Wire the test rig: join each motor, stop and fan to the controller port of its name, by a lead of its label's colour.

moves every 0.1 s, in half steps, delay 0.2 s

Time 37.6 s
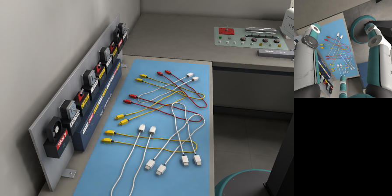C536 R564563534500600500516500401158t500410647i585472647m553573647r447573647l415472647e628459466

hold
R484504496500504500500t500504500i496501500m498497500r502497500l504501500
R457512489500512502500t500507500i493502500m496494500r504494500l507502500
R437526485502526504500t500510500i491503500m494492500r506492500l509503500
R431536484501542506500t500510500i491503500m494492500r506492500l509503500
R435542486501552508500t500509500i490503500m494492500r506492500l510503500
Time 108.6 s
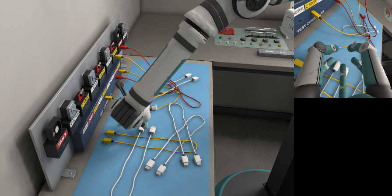C536 R493653440512566574589526462049t500468647i531490647m519526647r481527646l469490646e558545422

hold
hold
hold
hold
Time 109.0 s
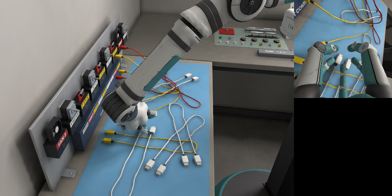C536 R494657438518572567586522453049t500468647i531490647m519526647r481527646l469490646e558548423

hold
R503498506
hold
hold
hold
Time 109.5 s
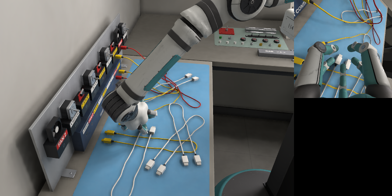C536 R494657439518572567586522453049t500468647i531490647m519526647r481527646l469490646e558547423

R508508501500498500500
R512518499500496500500
R510524499
R506524501
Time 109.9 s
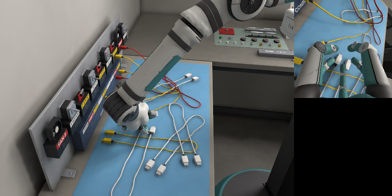C536 R495659439517572568586522455049t500468647i531490647m519526647r481527646l469490646e558548423

R504522502
R500516502t500502500i498501500m499498500r501499500l501500500
R500510502t500506500i495502500m497495500r503496500l505502500
R502508500t500509500i492503500m495493500r503493501l507503501
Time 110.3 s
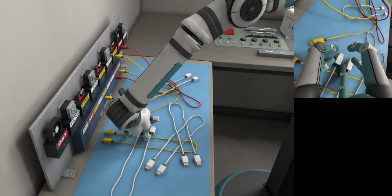C536 R495663438517572568586522455048t500468647i531490647m519526647r481527646l469490646e558551422

R502508500500500500500t500511500i490503500m494491500r504491501l509504501
Rt500511500i489504500m493491500r504490500l510504500
R502506502t500506500i489503500m496495500r501494500l505503500
R502504500t500506499i494502499m496495499r497500499l498501499
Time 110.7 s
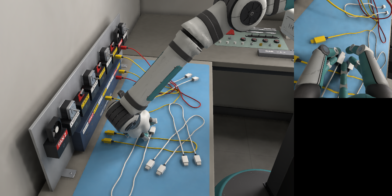C536 R495665437517572567587522455030t500478647i522493647m514518647r488521647l478491647e558554422

R502504500t500503499i497501498m498497498r499494498l504504498
R502504500t500509495i489504492m492489492r505486493l514508493
R502504500t500516490i479507485m486481485r511477486l524512486
Rt500519486i474508480m484477479r515472479l529515478
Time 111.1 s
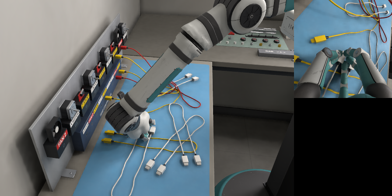C536 R495665437517572567587522455018t500485646i514495646m509512646r492519646l483490646e558555422

Rt500515489i478507483m485479481r512474481
Ri480506484
R504496502t500515490l524517480
R504492502
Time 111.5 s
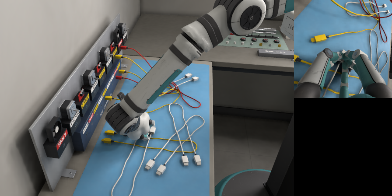C536 R495666437517572568587522455008t500491643i507499641m506509643r497515644l488489645e559556422

R502482502
R502474502i481505485
R502470502
R502470502
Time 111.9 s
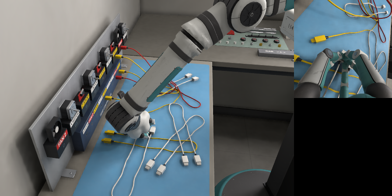C536 R495664437517572568587522455008t500491643i507499641m506509643r497515644l488489645e558554422

R502480502
hold
hold
hold
